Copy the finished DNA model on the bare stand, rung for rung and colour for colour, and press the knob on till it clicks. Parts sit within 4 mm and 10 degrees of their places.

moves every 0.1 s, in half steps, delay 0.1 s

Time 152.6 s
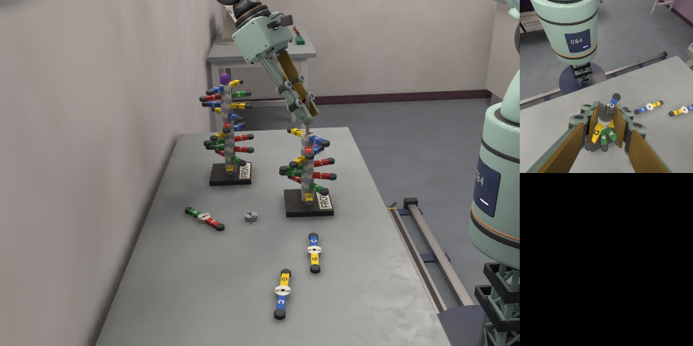C524 R521594555547583471448500415029e552431563

R500526500
R500512500
hold
hold
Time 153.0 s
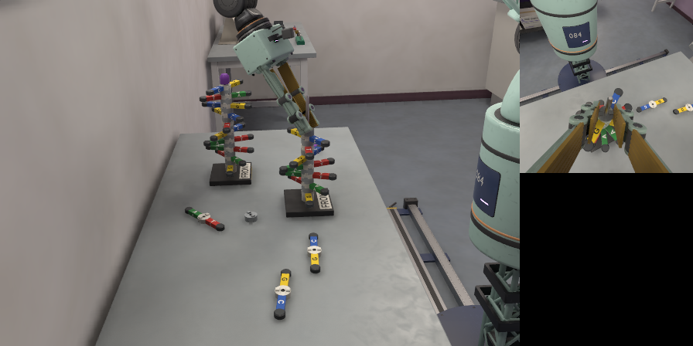C524 R521600555546584471448500415029e549433564

R500500500500500500500
hold
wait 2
R500500500500500500521
hold
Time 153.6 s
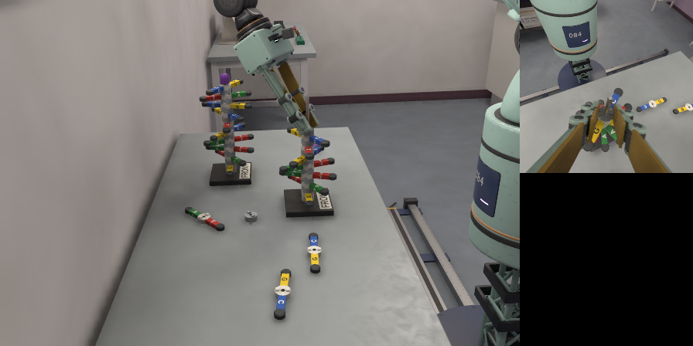C524 R521600555546584472448500415029e549433564

hold
hold
R498498500
R487484508500502500500
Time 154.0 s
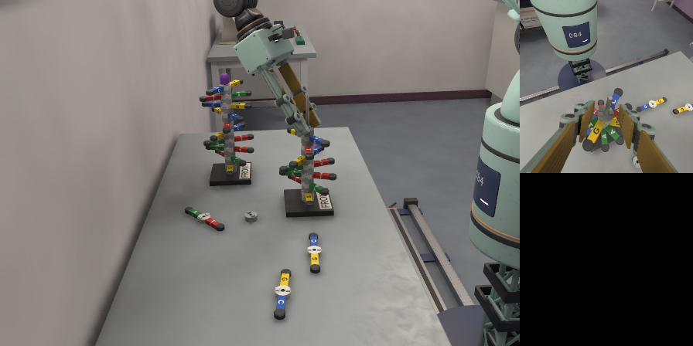C524 R521600555546584471448500415050e549433564

R470466518500506500500
R458460522502512502500
R451468515503518504500
R453486498503524504500
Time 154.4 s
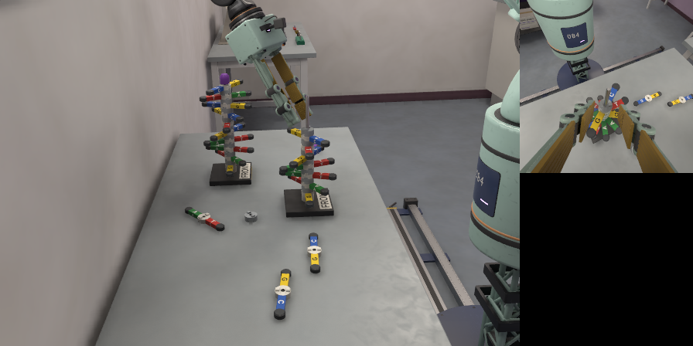C524 R515594558544585470443500418050e551432565

R459506479503528504500
R469528452505532505500
R478542428505536507500
R486552413505538507500
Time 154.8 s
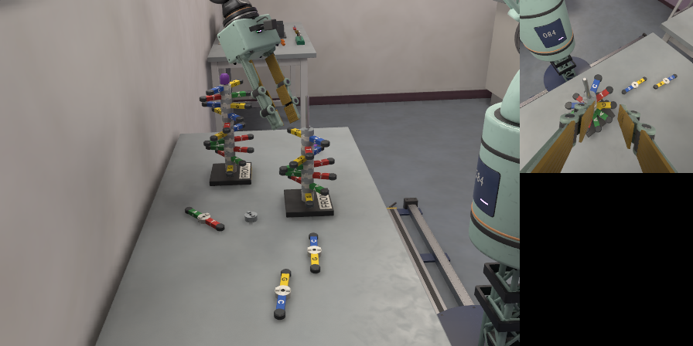C524 R507596552535586464427501431050e551432565

R496556406505536507500
R505556402505534507500
R511554402505534507500
R516556405505534507500
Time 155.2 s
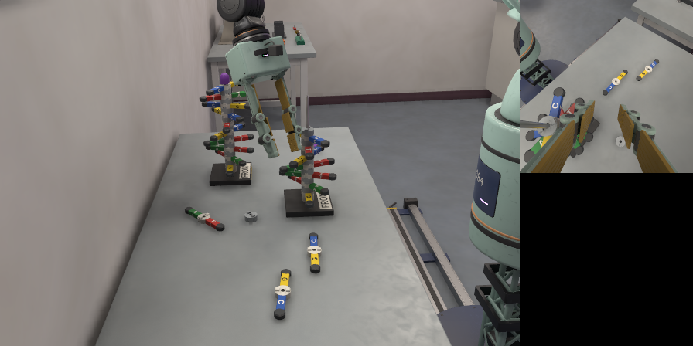C524 R507608532523589461413501451050e549432557

R520558407505536505500
R526558408505536505500
R531558411503536504500
R534556423503536504500
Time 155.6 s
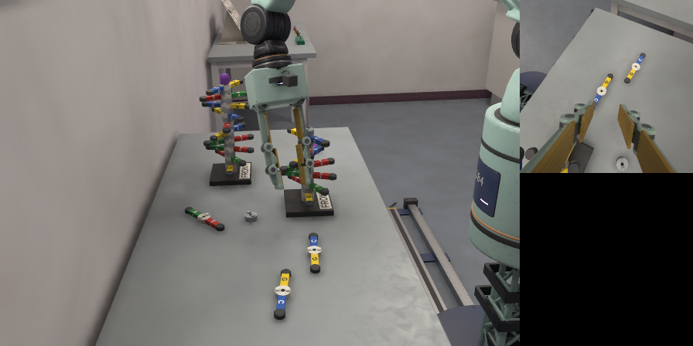C524 R511620513511591461404501474050e547433546

R534554437502532502500
R532550451502528502500
R527546460502526502500
R524544471502522500500
